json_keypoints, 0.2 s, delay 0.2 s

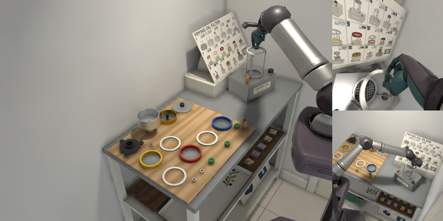R 417 -635 1103, 0 0 -100, 43 -90 0, 0, tips 18 35 106, 19 55 107, 7 45 62, -10 43 56, -22 42 51. Base. Camera 198 854 1769, 39 -71 -59, -90 -42 -8
{"arm": {"points": [417.2, -634.9, 1222.6, 412.6, -626.2, 1102.6, 421.1, -644.3, 1102.6], "thumb": [17.9, 35.5, 105.9], "index": [19.0, 55.0, 107.3], "middle": [6.6, 44.8, 62.3], "ring": [-10.1, 43.0, 55.9], "little": [-21.9, 41.6, 51.2]}, "base": [0.0, 0.0, 0.000]}

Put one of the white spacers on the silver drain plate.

{"arm": {"points": [417.0, -635.3, 1163.5, 412.4, -626.6, 1043.5, 421.0, -644.8, 1043.5], "thumb": [18.3, 40.2, 103.7], "index": [19.8, 50.4, 104.9], "middle": [6.6, 44.8, 62.2], "ring": [-10.3, 43.3, 55.6], "little": [-21.3, 40.8, 51.2]}, "base": [0.0, 0.1, 0.000]}
